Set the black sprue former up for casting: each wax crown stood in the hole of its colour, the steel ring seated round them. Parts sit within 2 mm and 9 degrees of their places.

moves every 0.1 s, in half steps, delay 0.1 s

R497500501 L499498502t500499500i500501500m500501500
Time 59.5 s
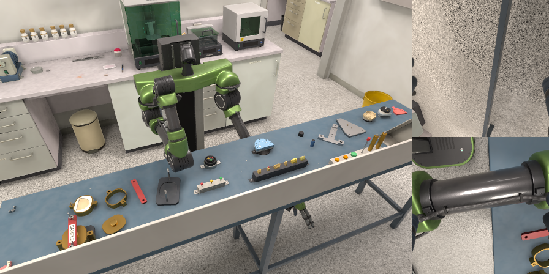C539 R446689518500600500538500407126t500425646i512574647m488574647e465715477 L633842483532588465470545584126t500575645i512426647m488426647e565780554

L497498521503504499500t500491500i500509500m500509500
L496498551507508500500t500488500i500512500m500512500
L494500587512514500500t500489500i500511500m500511500
L493500609514520499500t500489500i500511500m500511500
L491502624516524500500t500489500i500511500m500511500
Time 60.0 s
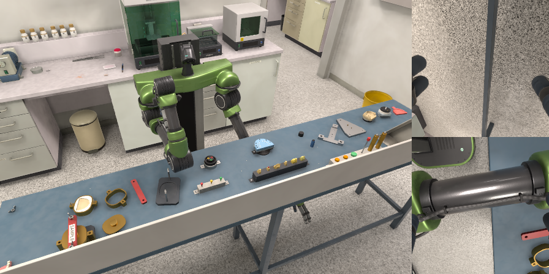C539 R446690518500600500538500407126t500425646i512574647m488574647e465715477 L633843493530589467475541588107t500562646i512439647m488439647e563784559

L490502630518524501500t500489500i500511500m500511500
L491500633518524501500t500489500i500511500m500511500
L492500631518524501500t500500499i500500499m500500499
L492500631518524501500t500492500i500506500m500506500
L492502631517524503500t500496500i500504500m500504500
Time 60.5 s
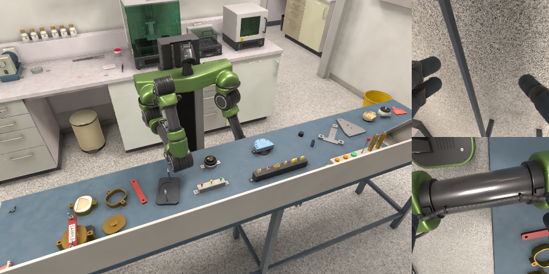C539 R446690518500600500538500407126t500425646i512574647m488574647e465715477 L631843519524593473491530595080t500549646i512452647m488452647e555795575

L492502631515526502500t500495500i500505500m500505500
L490502630515526502500t500491499i500507500m500507500
L490500630517526503500t500481498i500514499m500514499
L490500630517526503500t500501500i500501500m500501500
L490498630516528505500i500496500m500496500
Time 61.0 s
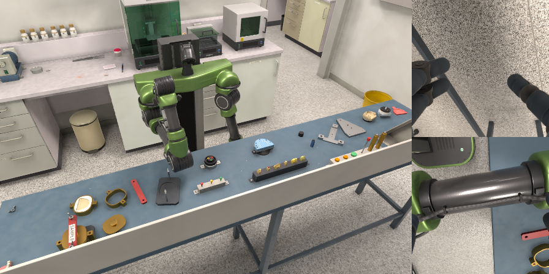C539 R446690518500600500538500407126t500425646i512574647m488574647e465715477 L629844551517597480511518598053t500534645i512463646m488463646e546801589

L490494630518530505500
L488486629518532505500
L488480629516530505500
L485474627513528505500
L486466625513524505500
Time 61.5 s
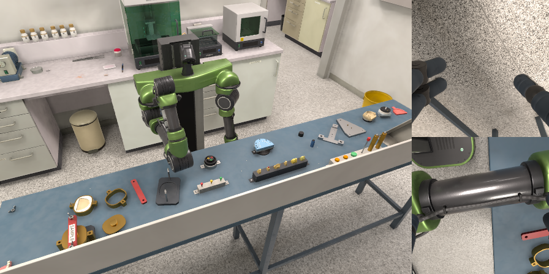C539 R446690518500600500538500407126t500425646i512574647m488574647e465715477 L626841580509599489533508594069t500544645i512458646m488458646e537804598

L483458622511522504500
L481452621510522506500
L481448614510524506500
L483446606510524506500
L485450591510520506500
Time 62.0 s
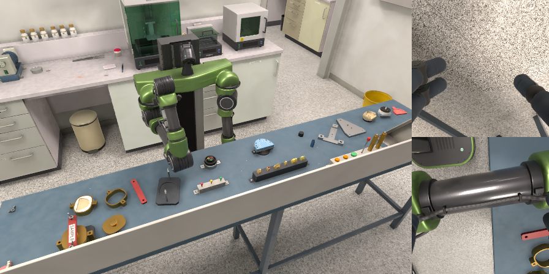C539 R446690518500600500538500407126t500425646i512574647m488574647e465715477 L622832607503600495550503587070t500544645i512457646m488457646e531804602

L487456575509518505500
L491468552507512504500
L493482528
L497494510
hold
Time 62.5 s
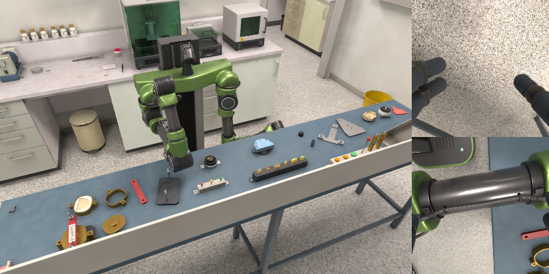C539 R446690518500600500538500407126t500425646i512574647m488574647e465715477 L620824620500600500558500581070t500544645i512457646m488457646e531804603

hold
R498498503 L500498500
R498494503 L500492500
R499484502e500486500 L500484500e500484500
R497472501e500474500 L499472502e498472499
R497460501e500462500 L499460502e497458501
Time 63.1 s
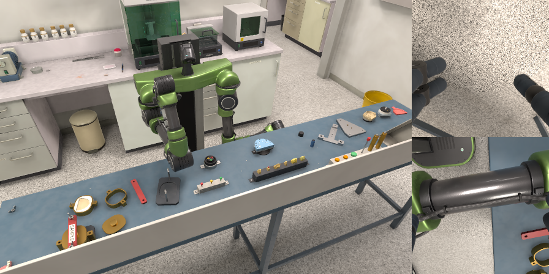C539 R447688518500600500538500407126t500425646i512574647m488574647e465714477 L620823620500600500558500581070t500544645i512457646m488457646e532804603

R496452502e500454500 L497450501e500454500
R497442501e500444500 L497440501e504450500
R499438502e500440500 L498438499e504450500
R499442502e500444500 L500442500e504450500
R499448502e500450500 L499446502e502450501
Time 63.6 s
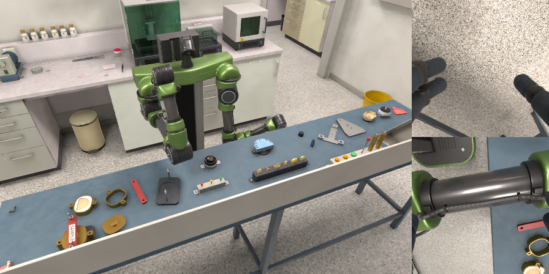C539 R446676518500600500538500407126t500425646i512574647m488574647e465703477 L620811620500600500558500581070t500544645i512457646m488457646e532794603

R497450501e498452499 L499448502e500450500
R497452501e498454499 L499450502e498450499
R496450502e498452499 L499450502e500450500
R496452502e500454500 L497452501e498450499
R496450502e500452500 L497450501e500450500
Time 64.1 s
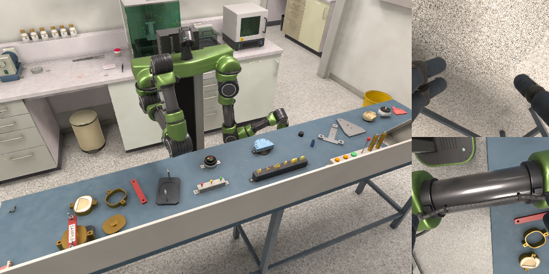C539 R446665518500600500538500407126t500425646i512574647m488574647e465691477 L620800620500600500558500581070t500544645i512457646m488457646e532782603

R497452501e500454500 L498450499e500450500
R497450501e500452500 L500448500e500450500
R497448501e500450500 L499446502e502450501
R499450502e500452500 L499448502e500450500
R498450503e500452500 L499450502e500450500
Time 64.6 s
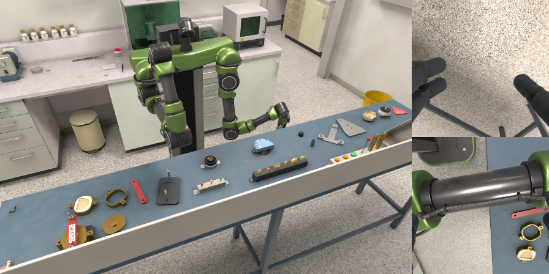C539 R446654518500600500538500407126t500425646i512574647m488574647e465680477 L620789620500600500558500581070t500544645i512457646m488457646e532771603

R498450503e500452500 L499450502e500450500
R497450501e500452500 L497450501e500450500
R497450501e498452499 L497448501e500450500
R497450501e498452499 L497450501e500450500
R496450502e500452500 L500450500e500450500
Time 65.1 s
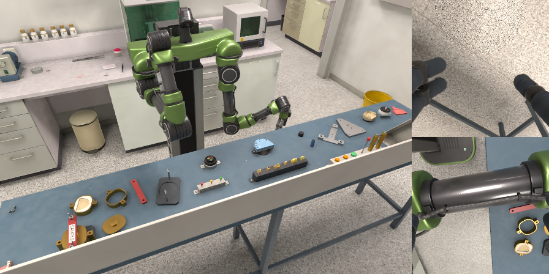C539 R447644518500600500538500407126t500425646i512574647m488574647e465669477 L620779620500600500558500581070t500544645i512457646m488457646e532760603

R496452502e500452500 L499450502e500450500
R496454502e500456500 L499452502e498450499
R497460501e500462500 L497458501e496450500
R497468501e500470500 L497468501e494458499
R497480501 L498478499e496472500
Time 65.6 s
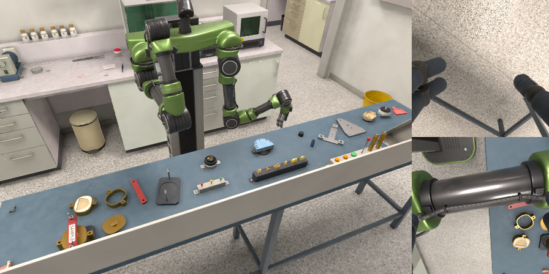C539 R446633518500600500538500407126t500425646i512574647m488574647e465659477 L620768620500600500558500581070t500544645i512457646m488457646e532749603

hold
L499496502
L499498502
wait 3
R498494503 L497494501
R499486502e500486500 L497484501e500488500
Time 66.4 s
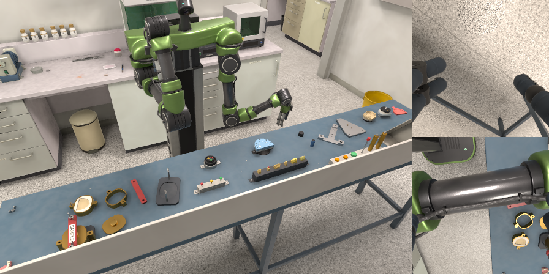C539 R446631518500600500538500407126t500425646i512574647m488574647e465656477 L620766620500600500558500581070t500544645i512457646m488457646e531745603

R497474501e500476500 L499472502e500474500
R496462502e498464499 L499462502e500460500
R496452502e498454499 L499452502e500454500
R496442502e500444500 L497442501e503450499
R497436501e500438500 L497434501e506448501
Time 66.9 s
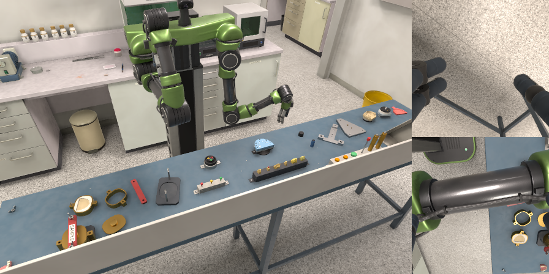C539 R446623518500600500538500407126t500425646i512574647m488574647e465650477 L620759620500600500558500581070t500544645i512457646m488457646e531740603

R497440501e500442500 L499440502e504448500
R497444501e500446500 L499442502e503448499
R496448502e500448500 L499446502e502448501
R496450502e500452500 L497448501e500448500
R496450502e500452500 L497450501e500450500
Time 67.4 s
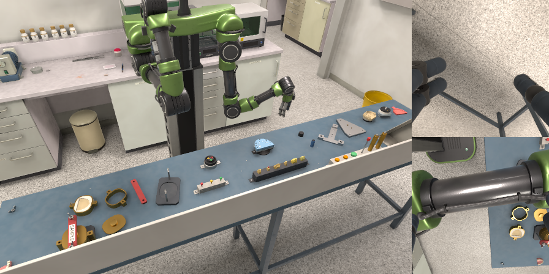C539 R447612518500600500538500407126t500425646i512574647m488574647e465637477 L620747620500600500558500581070t500544645i512457646m488457646e532728603

R496452502e500454500 L497452501e500450500
R499448502e500450500 L499448502e500450500
R499448502e500450500 L499446502e502448501
R497448501e500450500 L499448502e500448500
R496450502e498450499 L497448501e500448500
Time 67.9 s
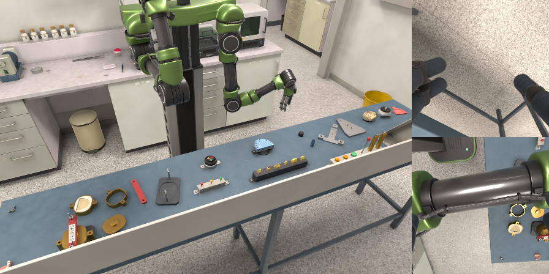C539 R447599518500600500538500407126t500425646i512574647m488574647e465626477 L620734620500600500558500581070t500544645i512457646m488457646e532717603

R496448502e498450499 L497448501e500448500
R496448502e500450500 L497446501e500448500
R496448502e500450500 L497448501e500448500
R496448502e500450500 L499446502e500448500
R496448502e500450500 L499448502e500448500
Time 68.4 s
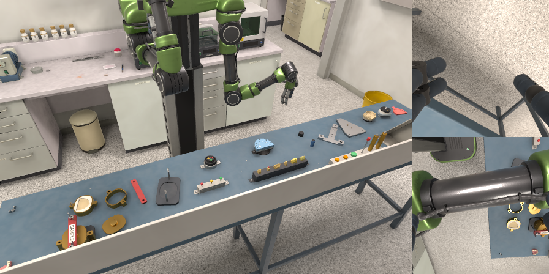C539 R446588518500600500538500407126t500425646i512574647m488574647e465614477 L620723620500600500558500581070t500544645i512457646m488457646e532705603

R497448501e500450500 L499446502e500448500
R497448501e500450500 L497446501e500448500
R497448501e500450500 L497446501e500448500
R496452502e500454500 L497452501e498448499
R496462502e500464500 L497462501e496450500
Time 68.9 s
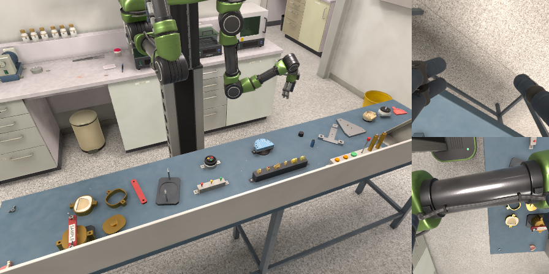C539 R447577518500600500538500407126t500425646i512574647m488574647e465603477 L620712620500600500558500581070t500544645i512457646m488457646e532693603

R496474502 L497474501e496464500
hold
hold
L499496502
hold
hold
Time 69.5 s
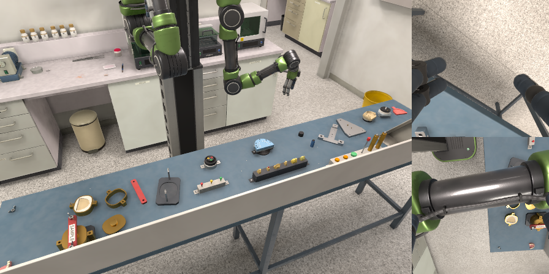C539 R446572518500600500538500407126t500425646i512574647m488574647e465598477 L620707620500600500558500581070t500544645i512457646m488457646e531687603

hold
hold
B500496500
B500487500
B501476500
B501467500
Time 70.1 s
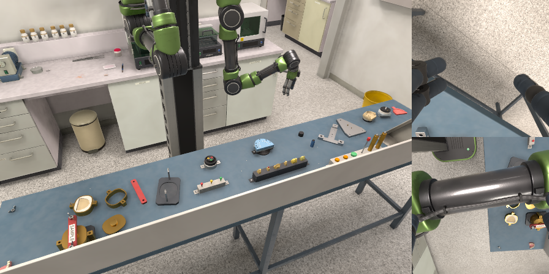C539 R446572518499600500538500407126t500425646i512574647m488574647e463597476 L619708620500600500558500581070t500544645i512457646m488457646e529687602

B501458500
B501450499
B501443499
B501438500
B502435500
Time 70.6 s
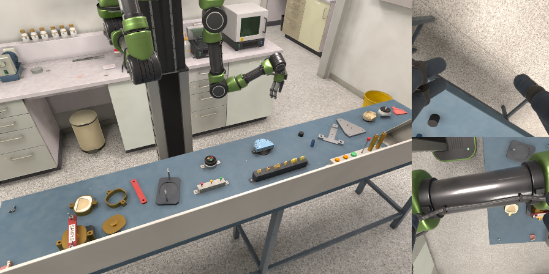C539 R422572507500600500537500407126t500425646i512574647m488574647e440597467 L596707609500600500558500581070t500544645i512457646m488457646e507687593

B502432500
B502431500
B501432500
B501434499
B501437499
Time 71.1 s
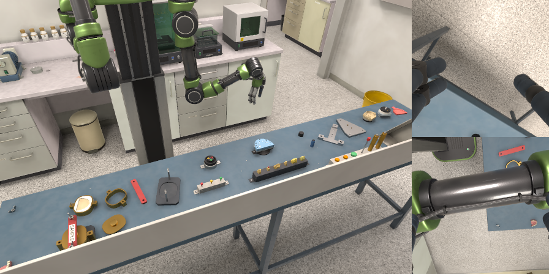C539 R389572493500600500538500407126t500425646i512574647m488574647e408597452 L563707595500600500558500581070t500544645i512457646m488457646e474687578

B502442500
B502449500
B501457500
B501466500
B501475500
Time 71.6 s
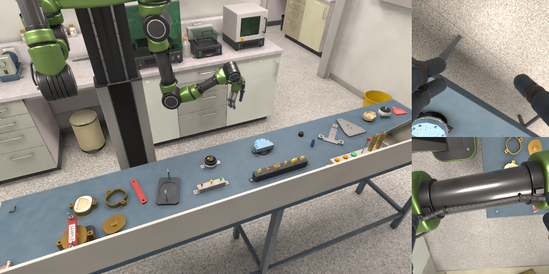C539 R363572482500600500537500407126t500425646i512574647m488574647e381597441 L537707584500600500559500581070t500544645i512457646m488457646e447687566

B500485500
B500494500
hold
L502502504
hold
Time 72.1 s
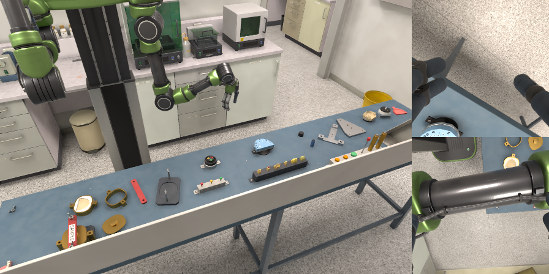C539 R354572478500600500537500407126t500425646i512574647m488574647e374597438 L529707580500600500559500581070t500544645i512457646m488457646e440687563

hold
hold
hold
hold
hold
